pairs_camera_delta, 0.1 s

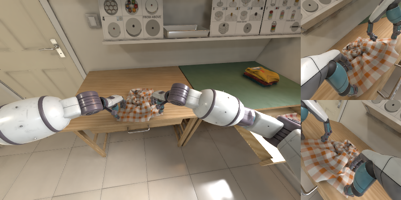R 45 46 673, -4 65 76, -44 -70 57, 60, tips 22 17 153, 30 99 154, 6 97 155. L -193 73 649, 3 64 77, -24 75 -62, 60, tips 21 -18 153, 30 -96 155, 6 -99 155. Base. Head -9 46. Camera 1323, 0 -70 -72

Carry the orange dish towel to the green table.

R: position x=+0 y=+3 z=+0 rotation rx=-1.6 ry=+0.5 rz=-0.5 grip=-6 thumb thumb_x=+0 thumb_y=+4 thumb_z=+0 index index_x=+0 index_y=-3 index_z=+0 middle middle_x=+0 middle_y=-2 middle_z=+0 | L: position x=+0 y=+3 z=+2 rotation rx=-1.7 ry=+0.0 rz=+0.4 grip=-5 thumb thumb_x=+0 thumb_y=-3 thumb_z=+0 index index_x=+0 index_y=+1 index_z=+0 middle middle_x=+0 middle_y=+3 middle_z=+0 | base forward=+0 left=+0 turn_left=+0.0 | head pan=-0.1 tilt=+0.0
